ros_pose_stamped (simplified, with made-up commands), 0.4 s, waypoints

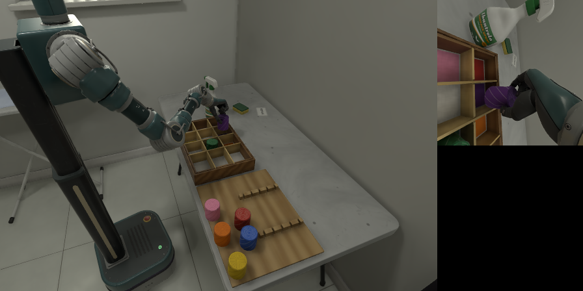R 621 2 145, 29 -37 -88, 81 59 2, 28, tips 15 17 125, 15 76 126, 6 43 73, -10 40 65, -22 39 59. Base. Camera 47 -879 815, 41 66 -63, 85 -53 0
pose: {position: {x: 0.6212, y: 0.0024, z: 0.1450}, orientation: {x: 0.442, y: 0.863, z: -0.102, w: 0.222}}
gripper: {position: 0.0277}
thumb: {thumb_x: 0.0149, thumb_y: 0.0167, thumb_z: 0.1247}
index: {index_x: 0.0151, index_y: 0.0756, index_z: 0.1258}
middle: {middle_x: 0.0062, middle_y: 0.0434, middle_z: 0.0727}
ring: {ring_x: -0.0101, ring_y: 0.0405, ring_z: 0.0652}
little: {little_x: -0.0216, little_y: 0.0394, little_z: 0.0585}
base: {forward: 0.0000, left: 0.0000, turn_left: 0.000}

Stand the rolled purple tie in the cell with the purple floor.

pose: {position: {x: 0.6199, y: 0.0034, z: 0.0958}, orientation: {x: 0.443, y: 0.862, z: -0.102, w: 0.223}}
gripper: {position: 0.0248}
thumb: {thumb_x: 0.0146, thumb_y: 0.0195, thumb_z: 0.1245}
index: {index_x: 0.0153, index_y: 0.0745, index_z: 0.1255}
middle: {middle_x: 0.0062, middle_y: 0.0434, middle_z: 0.0724}
ring: {ring_x: -0.0101, ring_y: 0.0405, ring_z: 0.0654}
little: {little_x: -0.0211, little_y: 0.0393, little_z: 0.0576}
base: {forward: 0.0000, left: 0.0001, turn_left: 0.000}
